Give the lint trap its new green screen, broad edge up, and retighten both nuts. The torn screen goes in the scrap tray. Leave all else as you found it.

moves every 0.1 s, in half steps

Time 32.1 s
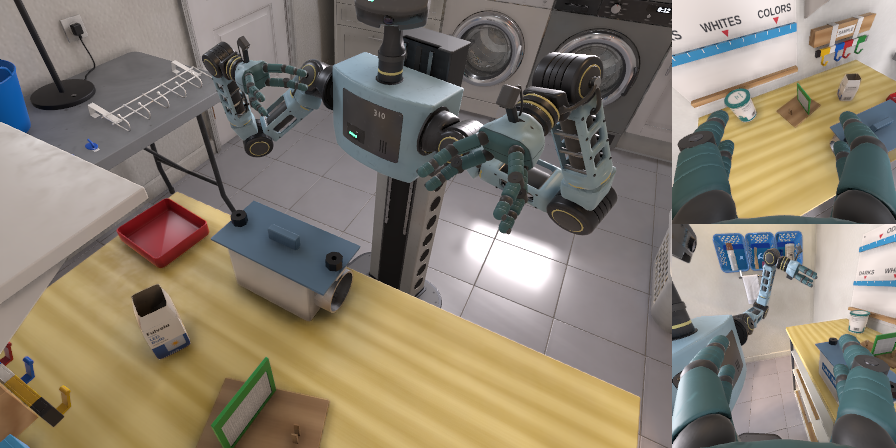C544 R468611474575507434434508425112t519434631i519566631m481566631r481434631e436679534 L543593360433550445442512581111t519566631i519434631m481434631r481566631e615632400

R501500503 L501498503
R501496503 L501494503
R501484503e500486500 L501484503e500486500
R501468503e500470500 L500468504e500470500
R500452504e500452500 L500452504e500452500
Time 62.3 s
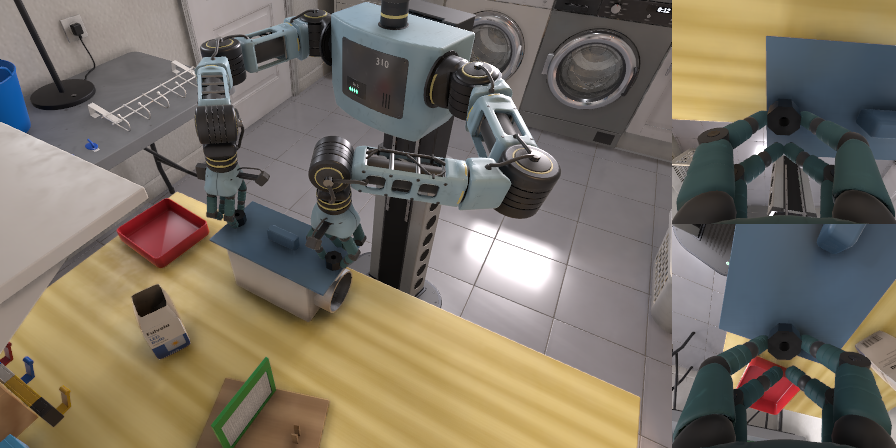C544 R441652415491600501488500401027t519479630i519522631m481510627r481491627e434600491 L499651388504600507411500546027t518521631i519478631m481493626r481507626e573605383

Rt500509497i499483494m500498499r500502499 Lt500491498i500515495m500498501r500502501
Rt500511497i499481493m500495498r500505498 Lt500492498i500513496m500497501r500503501
Rt500508498i499486496m500497499r500503499 Lt500495499i500509498
Rt500503499i500495499m500501500r500499500 Lt500498499i500503499m500499500r500500501
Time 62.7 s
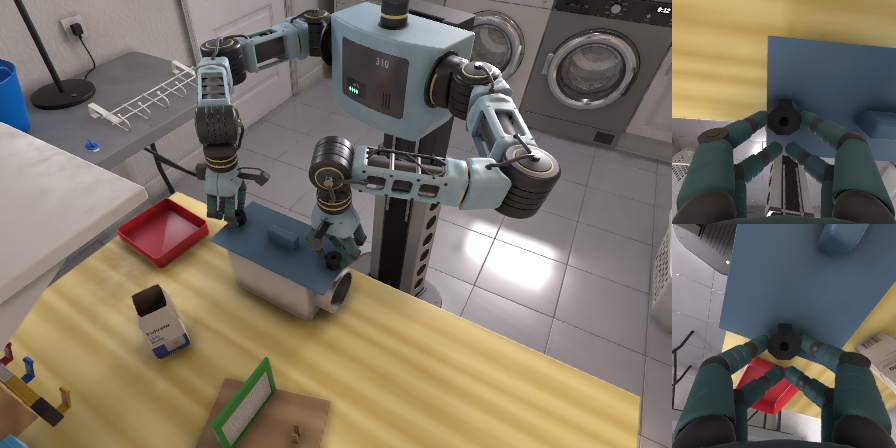C544 R441652415491600501488500401027t519479630i519522631m481507626r481493626e434600491 L499651388504600508411500545028t518522631i519478631m481490628r481510628e573605383

Rt500499500i500501500m500504501r500496501 Lt500501500i500499500m500501500r500499500
Rt500497500i500503500m500506501r500494501 Lt500503500i500497500m500499500r500501500
Rt500495500i500505500m500507501r500493501 Lt500505500i500495500m500496500r500504500
Rt500492500i500507500m500514503r500486503 Lt500508500i500492500m500486502r500515502
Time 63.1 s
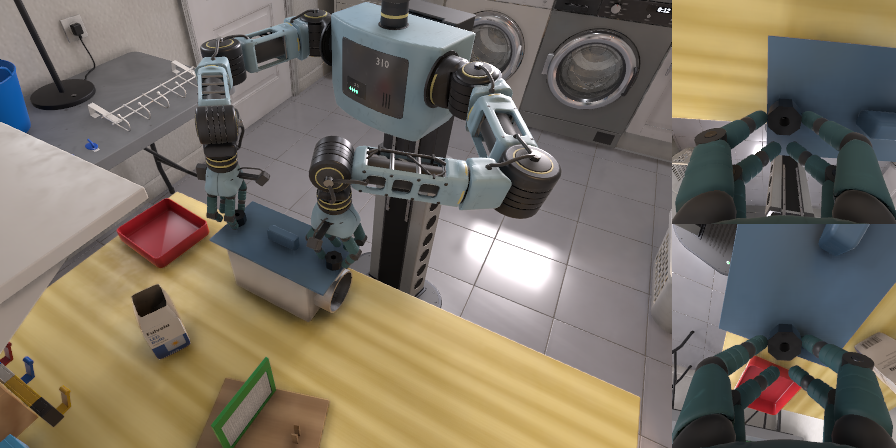C544 R441652415491600501488500401036t519475631i519526631m481514628r481486628e434600491 L499651388504600507411500545036t518526631i519474631m481488628r481512628e573605383

Rt500496500i500504500m500514503r500486503 Lt500504500i500496500m500484503r500516503
Ri500501500m500512503r500488503 Lt500501500m500487503r500513503
Lm500492502r500508502
Rr500496501 Lm500495501
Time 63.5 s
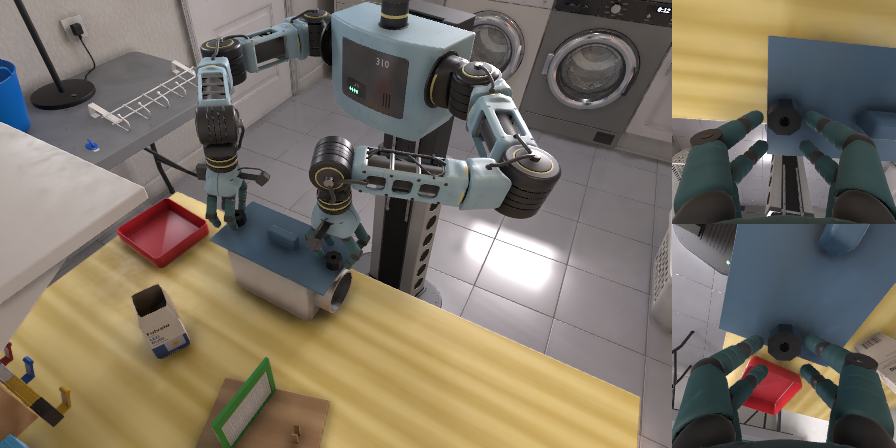C544 R441652415491600501488500401041t519471631i519529631m481527631r481473631e434600491 L499651388504600508411500545042t518529631i519471631m481474631r481527631e573605383

R500498504500504500500m500502500 L501498503500504500500r500503500
R501496507500526500500 L504496502500526500500
R502492510500554500500 L507494499500554500500
R506490516500592500500 L511492494498592499500
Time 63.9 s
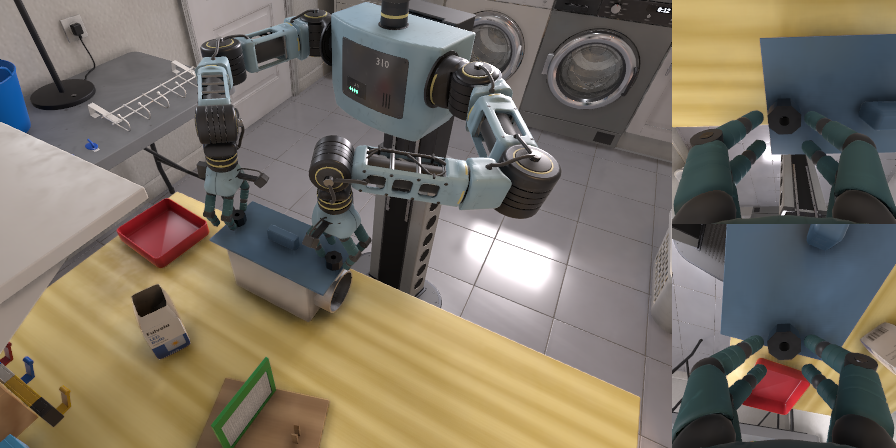C544 R441651416492600502472500404041t519471631i519529631m481528631r481472631e435600491 L500651387505600507419500559042t518529631i519471631m481472631r481529631e573605383

R509488519500622500500 L513490490498622499500e494490500
R513490521500642500500 L511490485498642499500e498486499
R516494520500650500500 L510494482500650500500
R520498515499654502500 L504496480500654500500
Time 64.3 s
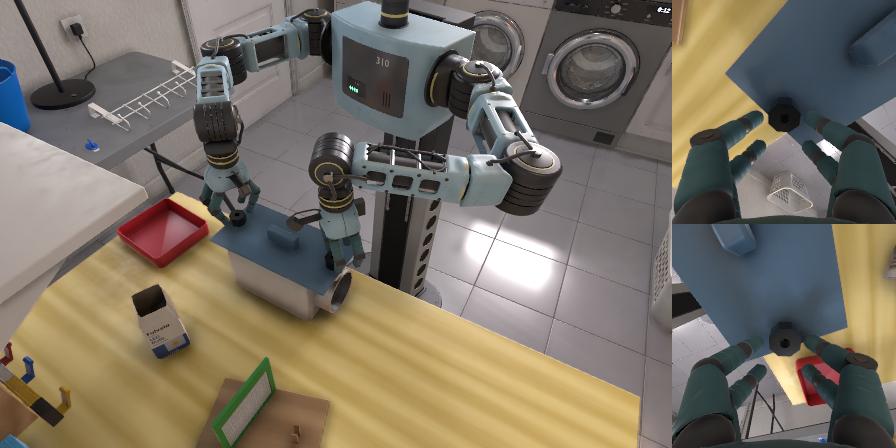C544 R443650418496600507415500448041t519471631i519529631m481528631r481472631e435600490 L501650385508600501480500598042t518529631i519471631m481472631r481529631e573603383

R521498511499656502500 L500498480500656500500
R524498506499656502500 L495498481500656500500
R523498501500656500500 L492498484499656497500
R521500496498656499500 L487498486498656499500e494494500
